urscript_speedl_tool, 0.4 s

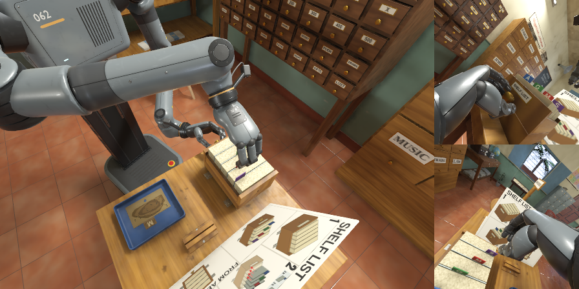R 76 426 271, 9 99 -12, 51 -15 -85, 19, tips 17 29 124, 25 64 125, 6 64 125, -14 65 121. L 7 604 427, 58 1 -82, -80 22 -56, 31, tips 17 -23 124, 26 -70 125, 6 -70 125, -15 -70 121. Camera 661, 1 82 57, 100 -2 0

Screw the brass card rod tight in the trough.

speedl(in_tool([0.000, 0.000, 0.000, 0.00, 0.00, 0.00]), a=5) # right
rq_move(206) # right
set_thumb([0.000, 0.000, 0.000]) # right
set_index([0.000, 0.000, 0.000]) # right
set_middle([0.000, 0.000, 0.000]) # right
set_ring([0.000, 0.000, 0.000]) # right
speedl(in_tool([0.004, 0.001, -0.002, 0.00, -0.01, -1.41]), a=5) # left
rq_move(172) # left
set_thumb([0.000, 0.000, 0.000]) # left
set_index([0.000, 0.000, 0.000]) # left
set_middle([0.000, 0.000, 0.000]) # left
set_ring([0.000, 0.000, 0.000]) # left
